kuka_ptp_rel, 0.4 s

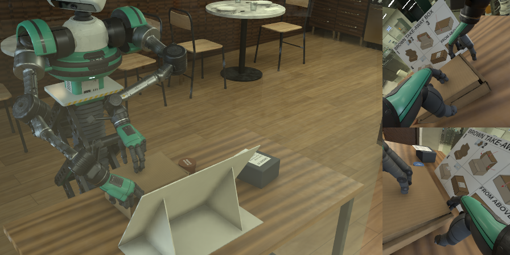R joints 57 26 -40 44 83 -67 -42, 617 -199 62, -20 22 -95, 73 68 0, 76, tips 15 2 125, 24 92 125, 6 92 125, -9 40 66, -21 39 59. L joints 83 7 -102 89 35 -78 96, 494 -102 107, 8 0 -100, -100 -1 -8, 68, tips 15 -7 125, 24 -89 126, 7 -90 125, -10 -41 66, -22 -40 59. Torso joints 280. Base. Camera 1618 -772 888, -69 57 -44, 64 77 0

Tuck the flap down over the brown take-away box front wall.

R: GRIP(75.2)
R: SET_index({index_x 0.0, index_y 0.1, index_z 1.1})
L: PTP_REL {A1 -0.13, A2 -0.28, A3 0.82, A4 -1.41, A5 2.95, A6 0.43, A7 -2.07}
L: GRIP(69.1)
L: SET_index({index_x 0.0, index_y 1.0, index_z 0.0})
L: SET_middle({middle_x -1.0, middle_y 0.4, middle_z -0.3})
